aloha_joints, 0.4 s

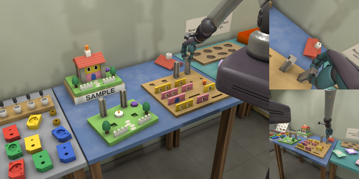R joints 57 70 30 90 36 -10 -76, 560 -281 92, 0 0 -100, 97 -25 0, 18, tips 15 32 124, 23 65 125, 6 64 125, -10 40 62, -21 39 56. Torso joints 860. Base. Camera -181 748 671, 64 -56 -52, -67 -74 -4
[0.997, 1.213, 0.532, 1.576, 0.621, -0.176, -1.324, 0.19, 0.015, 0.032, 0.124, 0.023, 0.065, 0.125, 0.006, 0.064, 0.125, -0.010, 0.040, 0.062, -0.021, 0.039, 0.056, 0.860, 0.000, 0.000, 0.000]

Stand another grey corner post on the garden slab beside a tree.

[0.912, 0.983, 0.431, 1.672, 0.714, -0.060, -1.278, 0.03, 0.015, 0.039, 0.122, 0.023, 0.062, 0.124, 0.006, 0.060, 0.124, -0.010, 0.041, 0.059, -0.021, 0.041, 0.053, 0.860, 0.000, 0.000, 0.000]
